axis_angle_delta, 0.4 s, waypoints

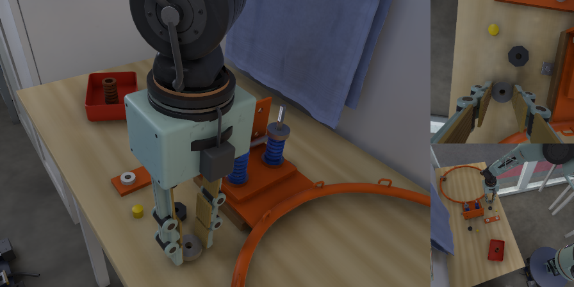R 742 539 34, 0 0 -100, 1 100 0, 39. Camera 1007 358 465, -61 50 -62, 60 80 5

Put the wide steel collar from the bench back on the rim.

position: -0.6 1.3 8.8; rotation: -0.88 0.47 -0.10 0.1; gripper: 3.3
